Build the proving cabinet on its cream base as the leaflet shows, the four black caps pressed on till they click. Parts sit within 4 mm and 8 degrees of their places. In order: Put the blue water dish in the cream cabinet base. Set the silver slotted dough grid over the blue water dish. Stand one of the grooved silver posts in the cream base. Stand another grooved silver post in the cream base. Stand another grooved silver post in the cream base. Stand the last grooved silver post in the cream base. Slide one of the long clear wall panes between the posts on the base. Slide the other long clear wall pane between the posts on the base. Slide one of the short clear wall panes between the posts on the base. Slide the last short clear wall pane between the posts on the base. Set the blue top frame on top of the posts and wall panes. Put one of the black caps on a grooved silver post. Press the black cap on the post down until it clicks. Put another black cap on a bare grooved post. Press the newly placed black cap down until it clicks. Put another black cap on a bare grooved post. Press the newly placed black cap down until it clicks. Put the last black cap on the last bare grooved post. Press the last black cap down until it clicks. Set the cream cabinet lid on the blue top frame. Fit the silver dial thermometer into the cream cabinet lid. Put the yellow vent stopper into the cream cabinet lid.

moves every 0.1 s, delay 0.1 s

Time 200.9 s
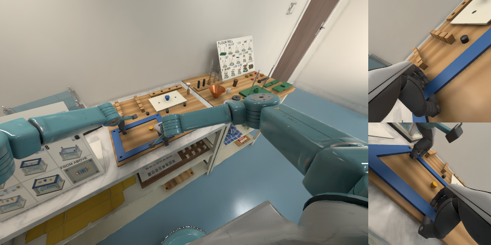C546 R470624345500600501448499585015t517525607i517568607m506543574e556561328 L416624362499600500552500415016t517476607i517434608m506456574e408546277 E478546

Rt500508498i501491497m500500497 Li501507497m500500497
Rm500500497 Lt501491497i502509497m500500497
Rt501508497i502491497m500500497 L500501500i501509497m500500497
Rm500500497 Lm500500497
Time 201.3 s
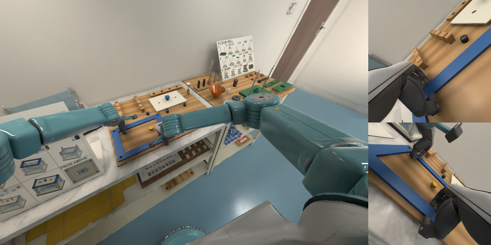C546 R470624346500600501448499585014t517525606i517566607m506543571e556561328 L416624362499600500552500415015t517475607i518434608m506456570e408546277 E478546

Rm500500497
Lm500500497
R500499500m500500497 L500499500
R500490500 L500490500500499499500m500500497
